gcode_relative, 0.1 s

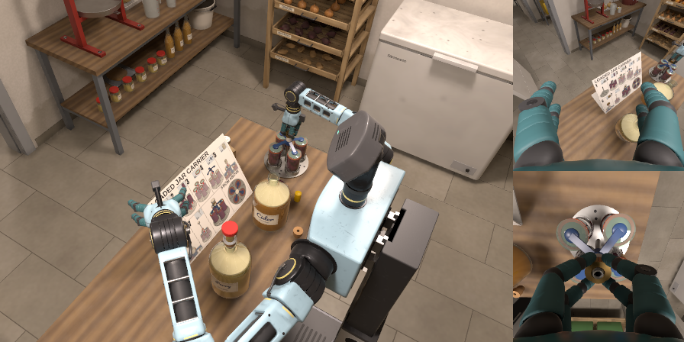R 456 -518 938, 0 0 -100, 6 -100 0, 6, tips 20 -10 129, 19 12 129, -19 11 130, -19 -12 130. L 471 240 1306, 63 -53 -57, -64 -77 0, 112, tips 19 66 131, 19 -66 131, -19 -66 131, -19 66 131. Base. Camera -42 688 2198, 31 -57 -76, -86 -51 4

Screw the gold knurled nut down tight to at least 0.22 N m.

T1 G91 G1 X-0.3 Y0.0 Z-0.2 A0.1 B0.1 C-11.9 S0.0
